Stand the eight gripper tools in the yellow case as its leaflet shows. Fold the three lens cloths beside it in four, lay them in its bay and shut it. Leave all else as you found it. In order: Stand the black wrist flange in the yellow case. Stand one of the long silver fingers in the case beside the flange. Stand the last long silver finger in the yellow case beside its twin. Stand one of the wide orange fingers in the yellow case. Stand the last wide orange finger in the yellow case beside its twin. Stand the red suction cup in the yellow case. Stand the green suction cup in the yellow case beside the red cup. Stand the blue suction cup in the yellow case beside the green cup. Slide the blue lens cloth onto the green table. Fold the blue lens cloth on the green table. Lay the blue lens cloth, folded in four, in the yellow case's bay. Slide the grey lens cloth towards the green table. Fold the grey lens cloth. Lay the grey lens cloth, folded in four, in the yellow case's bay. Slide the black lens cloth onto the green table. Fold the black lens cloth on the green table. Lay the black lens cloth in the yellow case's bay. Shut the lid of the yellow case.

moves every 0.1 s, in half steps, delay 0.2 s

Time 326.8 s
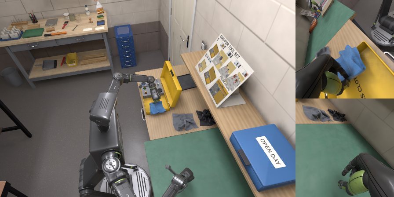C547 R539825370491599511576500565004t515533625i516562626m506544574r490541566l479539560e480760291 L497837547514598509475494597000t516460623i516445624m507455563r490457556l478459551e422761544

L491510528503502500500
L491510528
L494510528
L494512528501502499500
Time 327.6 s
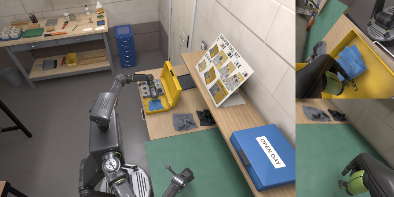C547 R539824370491599511576500565004t515533625i516562626m506544574r490541566l479539560e480760291 L494843560515598511477493597000t516460623i516445624m507455563r490457556l478459551e428764543

L495508524503502500500
L494508520
L496506513
L496502510
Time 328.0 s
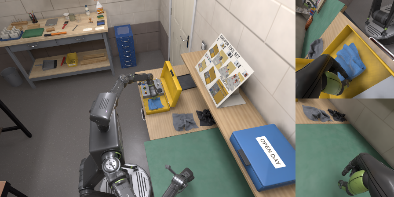C547 R539824370491599511576500565004t515533625i516562626m506544574r490541566l479539560e479760290 L494846566515598512478491597000t516460623i516445624m507455563r490457556l478459551e432766542

hold
hold
hold
L499498499
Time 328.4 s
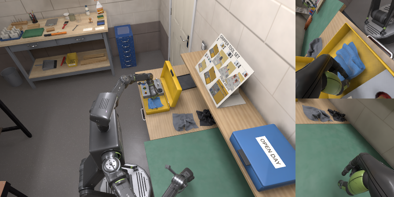C547 R539824370491599511576500565004t515533625i516562626m506544574r490541566l479539560e479760290 L493846567515598512478491597000t516460623i516445624m507455563r490457556l478459551e433766541

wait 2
L499498496
Lt500493498i501507498m500500502r500501502l500500501
L499496496t500502500i500499500m500500504r500501503l501502505
L500496494t499508501i499494501m500502508r500502508
L500496494t500511501i499490501m499501509r500501505l500502506
